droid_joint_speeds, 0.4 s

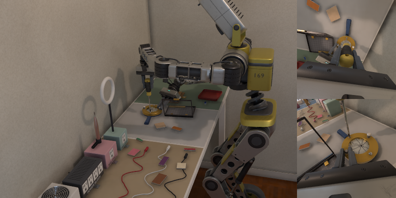R joints 23 32 -40 97 -105 43 -43, 477 -42 39, 37 79 -50, 91 -42 1, 13. L joints 94 7 -90 64 -87 92 146, 521 11 191, 0 0 -100, 100 -1 0, 33. Torso joints 366. Base. Camera -142 1696 949, 33 -84 -42, -94 -33 -8

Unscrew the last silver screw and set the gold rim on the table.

[0.00, 0.00, 0.00, 0.00, 0.00, 0.00, 0.00, 1.00, -0.02, 0.01, 0.03, 0.03, -0.03, 0.01, -1.96, 1.00, 0.000, 0.000, 0.000, 0.000]
